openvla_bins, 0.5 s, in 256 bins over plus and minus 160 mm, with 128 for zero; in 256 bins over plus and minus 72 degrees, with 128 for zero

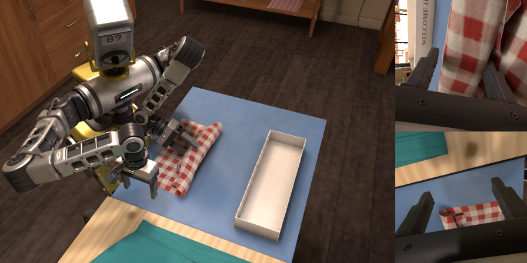R -166 168 1048, -1 73 69, -91 -28 29, 80. L -23 65 1289, 80 60 7, -44 51 74, 60. Base. Camera 1726, 0 -74 -68

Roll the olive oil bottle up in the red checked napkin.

128 128 128 128 128 128 185 126 117 119 149 96 163 187 128 128 128
